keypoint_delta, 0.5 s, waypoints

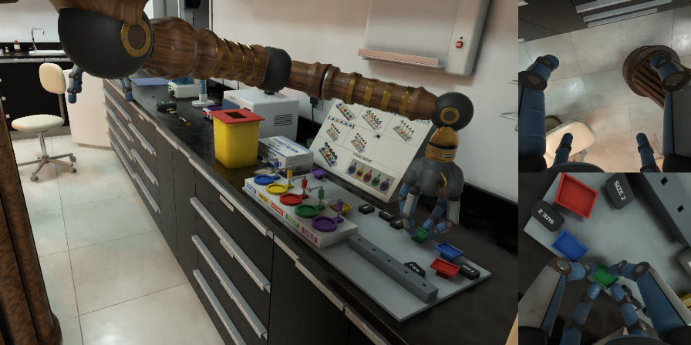R 404 456 776, -2 100 2, -49 -2 87, 39, tips 0 -30 179, 24 0 180, 0 29 179, -24 0 179. L -485 242 1184, 0 100 0, 90 0 -45, 195, tips 0 110 179, 110 0 179, 0 -110 179, -110 0 179. Base. Camera 506, 1 39 92, 100 -4 0

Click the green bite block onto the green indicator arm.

R500500500490500520512501480t500505498i490500495m500491496r508500496 L500500500499500500499500500 B501500500
